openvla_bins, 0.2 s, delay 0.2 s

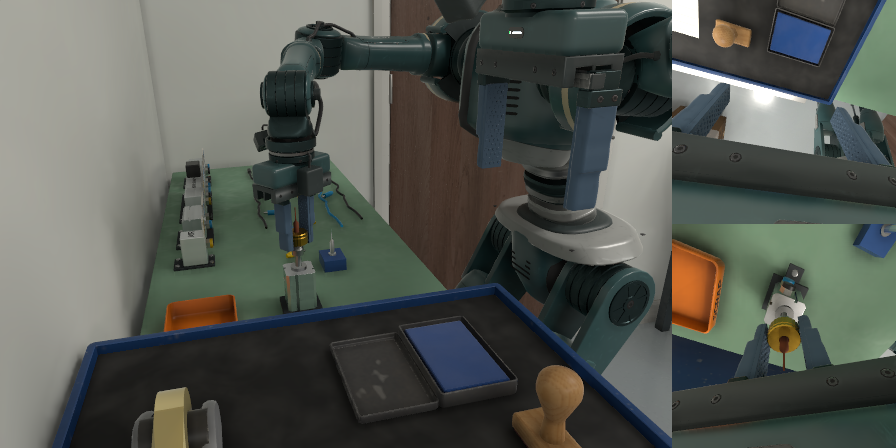R -58 21 781, 3 93 37, 66 -29 69, 31. L 157 -43 429, 3 93 37, -28 -35 90, 110. Base. Camera 424, -3 -93 -37

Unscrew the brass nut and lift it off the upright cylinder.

128 128 128 126 50 97 0 128 128 128 128 128 128 255 128 128 128
